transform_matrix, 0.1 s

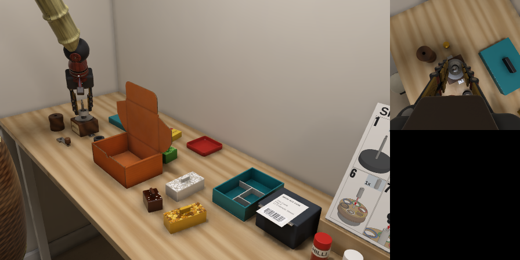R 646 146 107, 30 33 -90, 74 -67 0, 37. Base. Camera -283 -847 625, 80 43 -43, 48 -88 2
matrix: 0.605 0.739 0.296 0.646 0.661 -0.674 0.330 0.146 0.443 -0.004 -0.896 0.107; gripper: 0.037
base: 0.000 0.000 0.000

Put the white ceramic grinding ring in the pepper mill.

matrix: 0.604 0.738 0.301 0.645 0.660 -0.675 0.330 0.146 0.447 0.000 -0.895 0.093; gripper: 0.028
